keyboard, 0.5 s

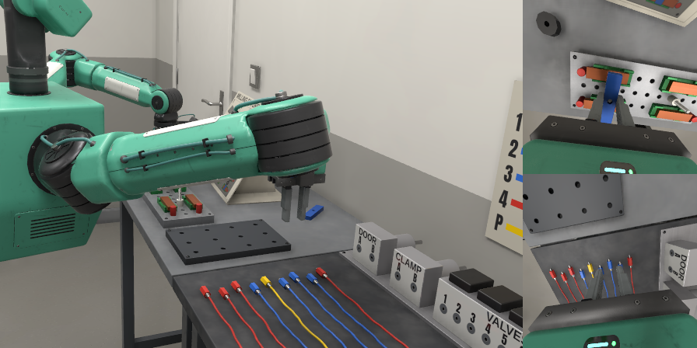R 92 414 1091, 0 100 0, 91 0 41, 26. L -253 474 1542, 0 100 -1, 40 0 -92, 23. Base. Camera 549, 2 29 96, 100 -6 0

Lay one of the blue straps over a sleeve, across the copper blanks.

L> a1 f12 x11
